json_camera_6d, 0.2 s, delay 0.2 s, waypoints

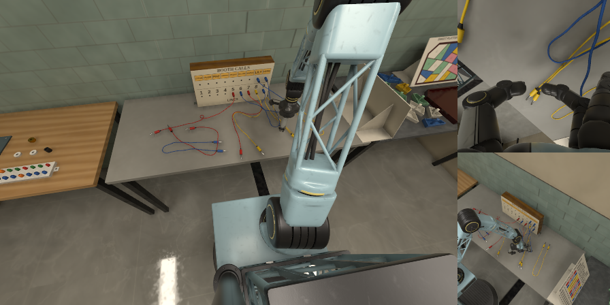R 310 -155 923, 8 54 84, 43 -78 46, 27, tips 0 -26 158, 30 125 157, 0 24 160, -30 128 154. Base. Camera 781, 0 -53 -85
{"arm": {"position": [0.310, -0.155, 0.923], "rotation": [-0.901, -0.320, 0.292, 0.426, -0.778, 0.461], "gripper": 0.027, "thumb": [0.000, -0.026, 0.158], "index": [0.030, 0.125, 0.157], "middle": [0.000, 0.024, 0.160], "ring": [-0.030, 0.128, 0.154]}, "base": [0.000, 0.000, 0.000]}

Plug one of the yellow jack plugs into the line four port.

{"arm": {"position": [0.365, -0.125, 0.934], "rotation": [-0.634, -0.617, 0.467, 0.766, -0.584, 0.269], "gripper": 0.026, "thumb": [0.000, -0.025, 0.158], "index": [0.030, 0.125, 0.157], "middle": [0.000, 0.025, 0.160], "ring": [-0.030, 0.122, 0.159]}, "base": [0.000, 0.000, 0.000]}
